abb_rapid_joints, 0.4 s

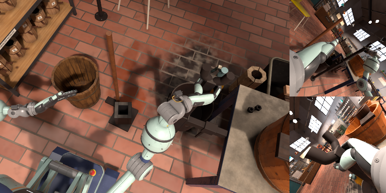R joints 83 25 -7 70 -13 -71 104, 741 -494 1045, 100 1 -10, 1 -100 -2, 25, tips 14 29 123, 19 71 123, 4 67 125, -12 74 122. L joints 98 64 -102 130 145 9 36, 469 46 799, -10 -100 0, -99 10 3, 28, tips 55 -104 75, 26 -140 101, 5 -154 102, -18 -145 97. Torso joints 13. Camera 291 -354 1719, 39 8 -92, 36 -93 7
T_ROB_R: MoveAbsJ [82.9,24.5,-7.4,70.3,-12.7,-70.9,103.6], vmax, fine, tool0;
T_ROB_R: g_MoveTo 25.5;
T_ROB_R: Set_thumb [13.8,28.6,122.9];
T_ROB_R: Set_index [18.9,71.3,123.4];
T_ROB_R: Set_middle [4.4,67.0,125.3];
T_ROB_R: Set_ring [-11.6,74.1,122.3];
T_ROB_L: MoveAbsJ [98.1,64.0,-101.6,130.4,144.9,9.1,36.1], vmax, fine, tool0;
T_ROB_L: g_MoveTo 28.2;
T_ROB_L: Set_thumb [55.3,-103.7,74.7];
T_ROB_L: Set_index [26.0,-140.1,101.2];
T_ROB_L: Set_middle [4.8,-153.8,102.0];
T_ROB_L: Set_ring [-18.0,-144.7,97.4];
Set_torso [13.5];

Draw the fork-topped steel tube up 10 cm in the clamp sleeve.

T_ROB_R: MoveAbsJ [76.0,28.7,-4.8,87.8,-9.4,-82.1,101.4], vmax, fine, tool0;
T_ROB_R: g_MoveTo 59.5;
T_ROB_R: Set_thumb [15.3,7.7,124.1];
T_ROB_R: Set_index [21.0,92.6,124.8];
T_ROB_R: Set_middle [4.3,83.6,123.6];
T_ROB_R: Set_ring [-12.6,86.0,121.5];
T_ROB_L: MoveAbsJ [98.0,63.9,-101.5,130.2,144.9,9.0,36.1], vmax, fine, tool0;
T_ROB_L: g_MoveTo 28.8;
T_ROB_L: Set_thumb [55.3,-103.7,74.6];
T_ROB_L: Set_index [26.8,-142.6,97.9];
T_ROB_L: Set_middle [4.8,-153.9,102.1];
T_ROB_L: Set_ring [-18.0,-144.8,97.4];
